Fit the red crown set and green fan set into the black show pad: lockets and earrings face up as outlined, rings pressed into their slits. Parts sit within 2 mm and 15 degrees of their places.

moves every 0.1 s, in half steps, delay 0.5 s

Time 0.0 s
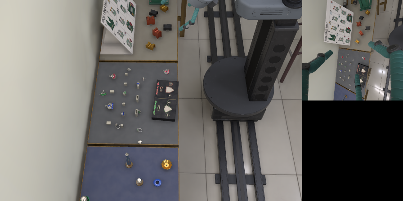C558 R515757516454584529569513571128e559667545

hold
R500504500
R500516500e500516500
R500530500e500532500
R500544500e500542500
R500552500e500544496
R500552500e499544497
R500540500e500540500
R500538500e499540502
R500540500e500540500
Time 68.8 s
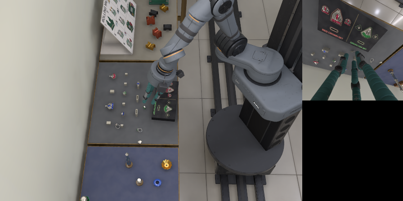C558 R486821456469595495584525452028e545709480

R474514496506500455500
R480538497505500465500
R490560498503500482500
R497558501500500494500
R499544502
R499526502
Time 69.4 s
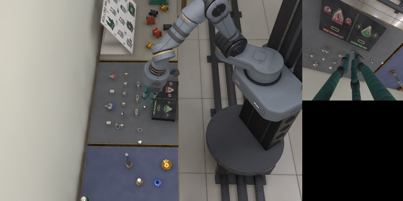C558 R483821456483598498586514452019e538712478

R500514500500500500481
hold
hold
R501502498499500502500
hold
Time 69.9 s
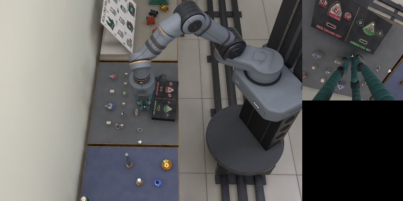C558 R480833455501600500588499452019e522722472

hold
hold
hold
hold
hold
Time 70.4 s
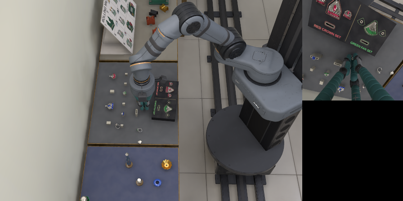C558 R480835455501600500588499452009e521723472

R500490500
R503474499499502502500
R514448497498516510500
R527434495495536518500
R549458491495564513500
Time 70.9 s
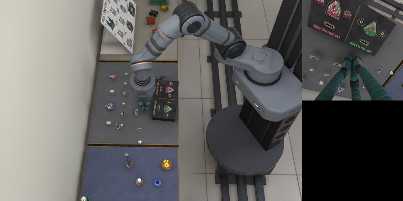C558 R480835455500600500588500452007e522723472

R558496488494584500500
R546522486497572486500
R529526492500548478500
R512518496502524484500
hold
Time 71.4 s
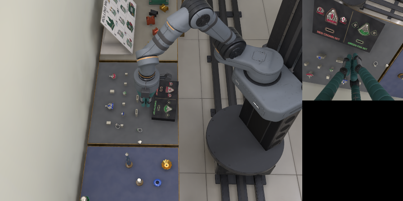C558 R483825454492600498580505440007e531715475

hold
hold
hold
hold
hold
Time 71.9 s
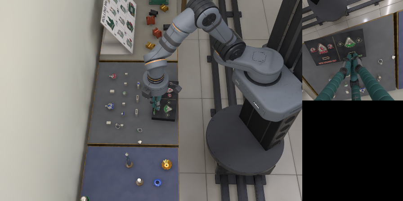C558 R493828452501600500540500408007e532715471

R501504503e501504509
R501508503
R501508503497500501500
R500510500497500501512
hold
hold
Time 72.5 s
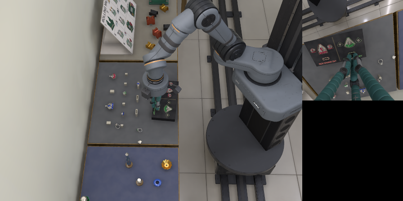C558 R493828452501600500539500408007e532715471

hold
R502502501
hold
hold
hold
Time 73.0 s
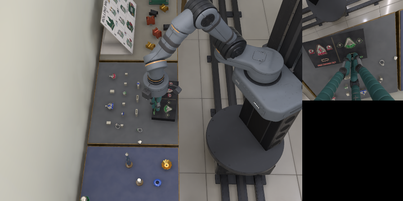C558 R493830452500600500539499408012e531716472

hold
hold
hold
R502494501
R502486501
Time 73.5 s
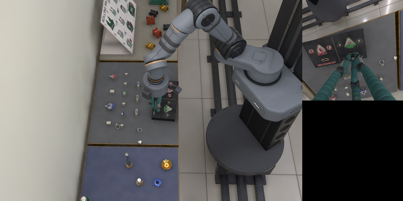C558 R493830452500600500539500408019e531716473

R504486500
R509490499
R516496498
R522500498
R523502496
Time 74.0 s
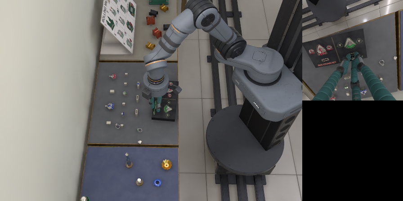C558 R494829452500600500539500408019e532715473

R520502497
R516504498
R507502498501500498497
R482482497
R461462496500500500500
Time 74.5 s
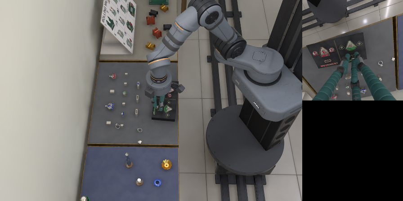C558 R497827452500600500539500408020e535714473

R469470497
hold
R500500500
hold
hold
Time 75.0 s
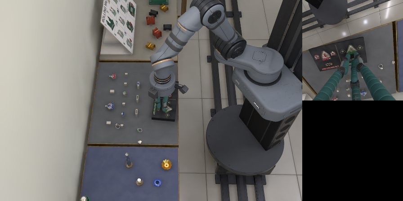C558 R499826451501600500539500408017e536713473

R505508504500494500500
R507518509500488500500
R503530508500490500500
R501536503
R501528498
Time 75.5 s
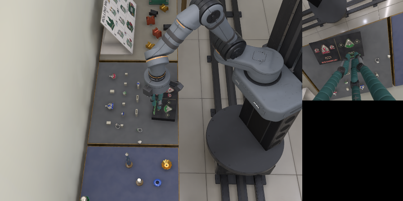C558 R495822451501600500539500408017e536713473

R500512500
R500502500
hold
R500500500500500500492
R500500500
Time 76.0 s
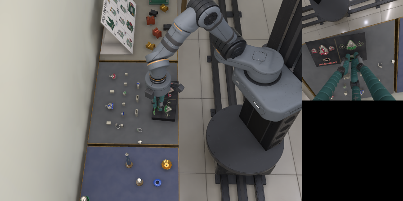C558 R496829452501600500545500411017e533714473

hold
hold
hold
R500500500500500500497
R500500500500500500497
hold
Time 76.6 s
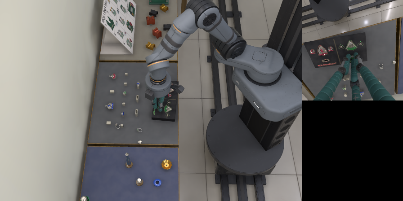C558 R496830452501600500545500411012e533715472

hold
R500492500
R503482497
R517484483500502500500
R534492468500506500500
R544496459500508500500
R542498458500508500500
R527500474
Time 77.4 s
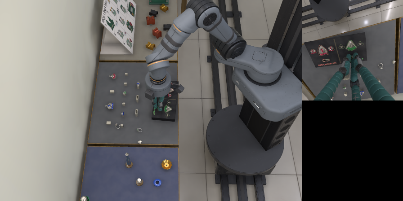C558 R496829452501600500545500411011e533715472

R510502491501502498500
hold
hold
hold
hold
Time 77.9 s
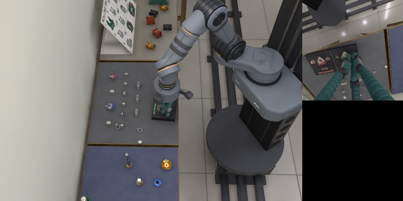C558 R505827443500600500540500408011e538712469

hold
R500504500
R501508498499500502500
R500510500
R500508500
R500508500
hold
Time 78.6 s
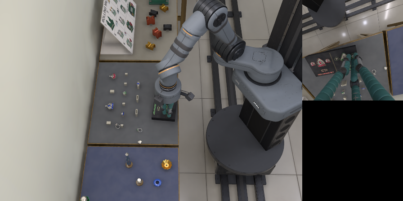C558 R505827443501600500539500408011e539712468

hold
hold
R500504500
R500506500500500500508
hold
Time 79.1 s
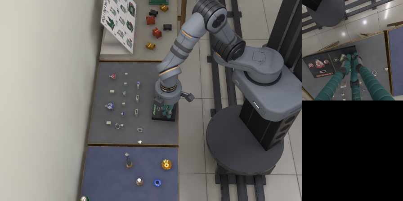C558 R505829443500600500539500408011e538713467

hold
hold
R500496500
R500474500
R500452500
R500446500
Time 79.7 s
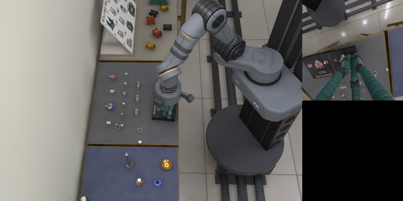C558 R505830443500600500539500408015e537713467

R500456500
R500476500
hold
R500500500
hold
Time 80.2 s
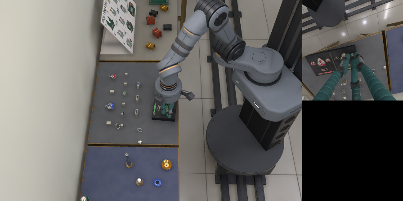C558 R505824443500600500539500408019e540711469

hold
B501502496
B503506489
B506510481
B508515474
B510520466
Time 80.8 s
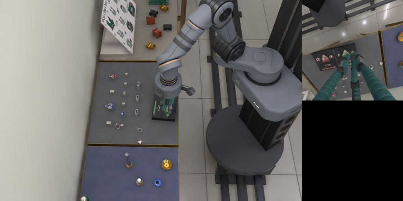C558 R505818443500600500539500408019e543709471

B513524459
B514529452
B514535446
B515540440
B516545435
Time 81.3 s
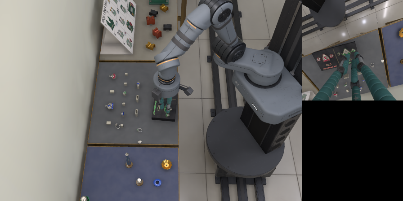C558 R503818444500600500535500406019e543709470

B514550430
B512554426
B511558423
R498500499 B507561420
B503565417
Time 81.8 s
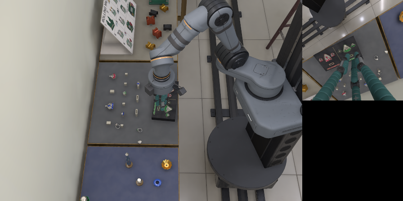C558 R498818447500600500517500401019e542709466

B500565417
B496566416
B492565416
B488563418
B484560420
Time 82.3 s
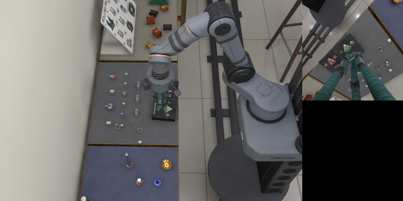C558 R498819450500600500488500401019e545709455

B481557421
B479553423
B478548428
B477542432
B477537438
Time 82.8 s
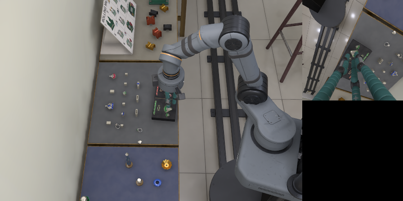C558 R509818449500600500458500409019e556709440

B478532443
B479527449
B482522456
B484518462
B487514470
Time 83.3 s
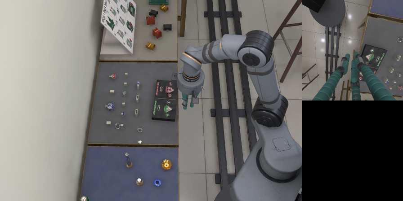C558 R528818446500600500435500424019e570709424

B490510477
B493506485
B497503493
hold
hold
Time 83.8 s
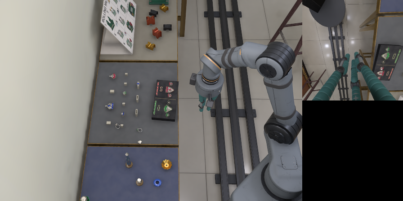C558 R544818442500600500422500437019e581709413

hold
hold
hold
R489500496501490503497
R473500487503474503500
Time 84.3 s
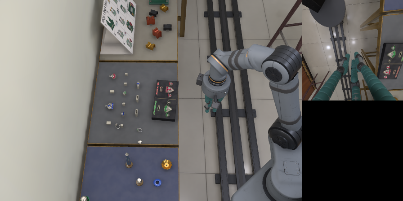C558 R549818441500600500419500441019e584709410

R446502473506448507500
R421504461509424510500
R408504456511412511500
R404502455514408509500
R402502454518406509500
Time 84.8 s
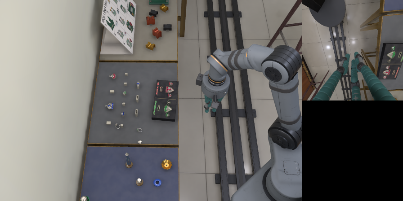C558 R548818441499600500420499439017e584709410

R402502454520408510500
R403502452521408508500
R402502454523408507500
R404504455528410506500
R405504453530412505500
